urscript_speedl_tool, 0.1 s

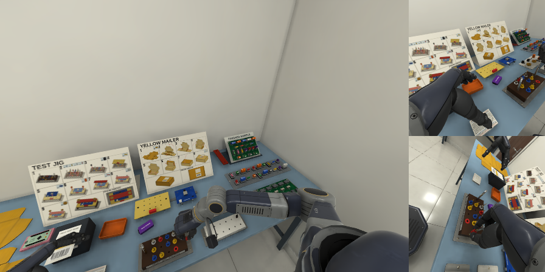R -69 620 245, 1 100 0, -100 1 -8, 0, tips 15 37 124, 16 58 126, 7 44 65, -10 42 57, -22 42 52. L -415 567 161, 53 83 19, 6 19 -98, 96, tips 15 12 123, 21 -106 124, 4 -106 125, -13 -107 122, -28 -104 102. Base. Camera 715, 0 53 85, 100 0 0

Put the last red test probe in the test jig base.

speedl(in_tool([0.013, 0.122, 0.027, -0.01, 0.00, -0.49]), a=5) # right
rq_move(255) # right
set_thumb([0.000, 0.000, 0.000]) # right
set_index([0.000, 0.000, 0.000]) # right
set_middle([0.000, 0.000, 0.000]) # right
set_ring([0.000, 0.000, 0.000]) # right
set_little([0.000, 0.000, 0.000]) # right
speedl(in_tool([0.000, 0.000, 0.000, 0.00, 0.00, 0.00]), a=5) # left
rq_move(0) # left
set_thumb([0.000, 0.000, 0.000]) # left
set_index([0.000, 0.000, 0.000]) # left
set_middle([0.000, 0.000, 0.000]) # left
set_ring([0.000, 0.000, 0.000]) # left
set_little([0.000, 0.000, 0.000]) # left
set_base([0.000, 0.000, 0.00])
